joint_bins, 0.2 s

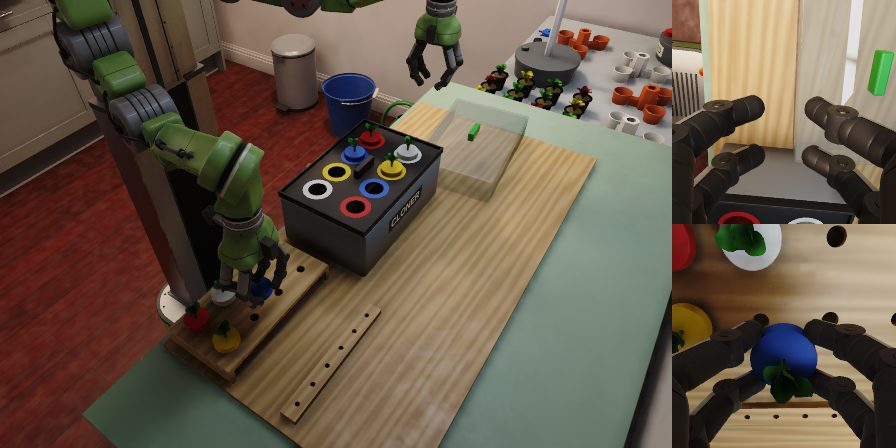R joints 14 -3 51 61 126 140 21, 512 -307 113, 1 0 -100, 0 100 0, 25, tips 19 -20 146, 18 21 146, -18 20 146, -18 -20 146. L joints 15 -11 83 40 120 148 -71, 502 311 199, 0 0 -100, 100 8 0, 25, tips 19 20 146, 18 -20 146, -18 -21 146, -18 21 146. Torso joints 813. Base. Camera 934 -643 774, -43 56 -71, 82 58 -3

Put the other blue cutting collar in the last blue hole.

109 125 142 127 112 148 131 20 128 129 128 128 127 128 128 127 128 128 129 128 128 128 128 128 128 128 128 50 128 128 128 128 128 128 128 128 128 128 128 128 128 128 128 128
